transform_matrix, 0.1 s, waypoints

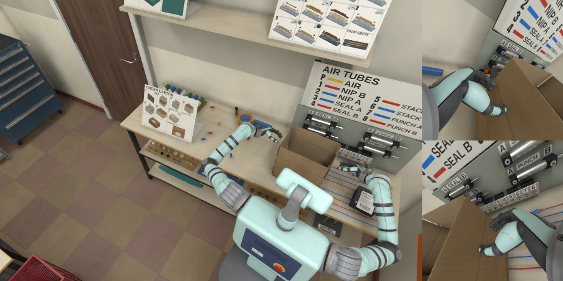R 571 -98 221, -9 94 -33, 90 -6 -43, 44, tips 13 11 104, 18 68 105, 3 68 105. L 559 249 220, 0 -95 -32, -98 -6 19, 44, tips 13 -11 105, 18 -68 105, 4 -67 105. Base. Camera -382 -13 1323, 50 40 -77, 59 -81 -4
right matrix: 0.423 0.902 -0.092 0.571 0.333 -0.060 0.941 -0.098 0.843 -0.428 -0.326 0.221; gripper: 0.044; thumb: 0.013 0.011 0.104; index: 0.018 0.068 0.105; middle: 0.003 0.068 0.105
left matrix: 0.199 -0.980 -0.002 0.559 -0.311 -0.061 -0.949 0.249 0.929 0.190 -0.317 0.220; gripper: 0.044; thumb: 0.013 -0.011 0.105; index: 0.018 -0.068 0.105; middle: 0.004 -0.067 0.105
base: 0.000 0.000 0.000

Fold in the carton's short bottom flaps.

right matrix: 0.006 1.000 0.004 0.577 0.423 -0.007 0.906 -0.096 0.906 -0.004 -0.423 0.247; thumb: 0.013 0.012 0.104
left matrix: 0.015 -0.999 0.045 0.566 -0.418 -0.047 -0.907 0.246 0.908 -0.006 -0.418 0.248; gripper: 0.045; middle: 0.004 -0.068 0.105
